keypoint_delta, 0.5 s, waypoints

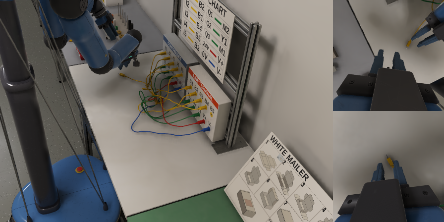R -168 1108 1655, -28 91 32, 75 0 66, 26. L -222 1014 1781, 49 87 -10, -21 0 -98, 26. Base. Camera 1182, 3 65 76, 100 -5 0

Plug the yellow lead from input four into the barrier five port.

R515501513495500476470500482 L500500501 B500500500
